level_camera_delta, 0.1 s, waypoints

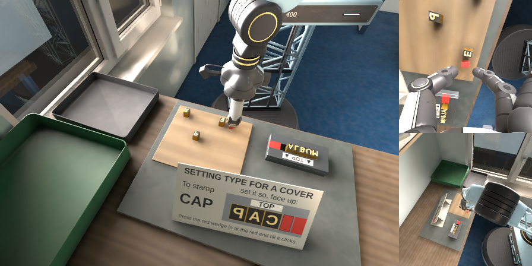R 106 488 429, 0 100 0, 19 0 98, 29, tips 0 -27 176, 30 125 157, 0 25 178, -30 124 157. Camera 568, 1 81 59, 100 -1 0

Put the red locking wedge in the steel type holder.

R500520500498500500501t500500500i500501500m500500500r500500500
